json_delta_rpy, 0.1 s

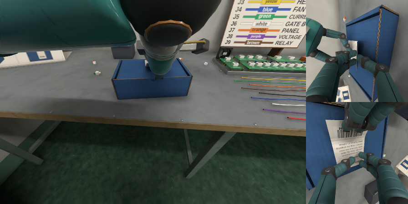R 569 -5 899, -5 50 -87, -8 86 50, 8, tips 0 -13 145, 12 12 147, -12 12 147. L 490 -18 907, 83 -3 -56, -56 2 -83, 0, tips 0 6 145, 12 -7 147, -12 -7 146. Base. Head 0 42. Camera 191 0 1024, 74 0 -67, 0 -100 0

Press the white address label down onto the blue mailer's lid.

{"right": {"position": {"x": 0.1, "y": -0.5, "z": -0.3}, "grip": 0.07}}
